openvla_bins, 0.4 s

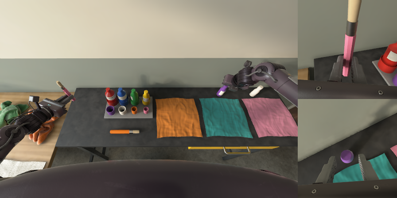R 464 -79 764, 18 8 98, 93 32 -20, 44. L -421 -13 688, 32 -56 76, 94 29 -19, 15. Base. Head 0 57. Camera 1569, 0 -54 -84

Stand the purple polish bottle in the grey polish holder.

131 129 142 128 128 128 102 128 128 128 128 128 128 21 128 128 128 128 128
